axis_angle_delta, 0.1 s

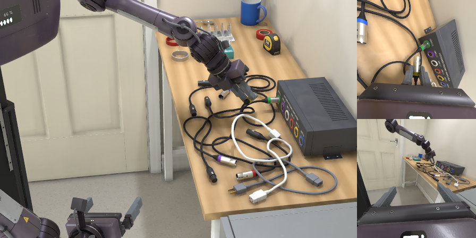R 411 -42 110, -34 93 -15, 91 36 22, 110. L 386 578 76, 49 40 -77, 82 9 57, 17. Camera 1127 -755 992, -50 67 -55, 80 60 0

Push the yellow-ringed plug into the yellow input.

right position: 0.0 0.0 0.0; rotation: 0.26 -0.95 -0.19 0.1
left position: 3.0 -1.7 0.2; rotation: 0.43 -0.41 -0.81 13.6; gripper: 0.9
